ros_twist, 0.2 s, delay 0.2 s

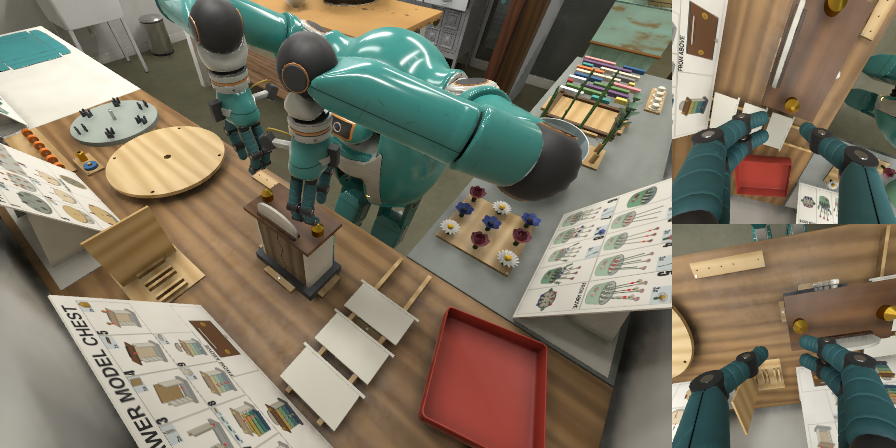R 421 -35 279, 1 1 -100, 9 100 1, 34, tips 0 -26 146, 12 25 147, -12 25 147. L 427 152 276, 0 1 -100, -95 -31 0, 33, tips 0 26 145, 12 -25 147, -12 -25 147. Base. Camera 692 423 668, -50 -42 -76, -66 75 1

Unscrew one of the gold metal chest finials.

right_twist: {linear: {x: 0.000, y: 0.000, z: 0.000}, angular: {x: 0.00, y: 0.00, z: 0.00}}
right_gripper: {position: 0.034}
right_thumb: {thumb_x: 0.000, thumb_y: 0.000, thumb_z: 0.000}
right_index: {index_x: 0.000, index_y: 0.000, index_z: 0.000}
right_middle: {middle_x: 0.000, middle_y: 0.000, middle_z: 0.000}
left_twist: {linear: {x: 0.000, y: 0.000, z: 0.000}, angular: {x: 0.00, y: 0.00, z: 0.00}}
left_gripper: {position: 0.034}
left_thumb: {thumb_x: 0.000, thumb_y: 0.000, thumb_z: 0.000}
left_index: {index_x: 0.000, index_y: 0.000, index_z: 0.000}
left_middle: {middle_x: 0.000, middle_y: 0.000, middle_z: 0.000}
cmd_vel: {linear: {x: -0.111, y: 0.017}, angular: {z: 0.00}}
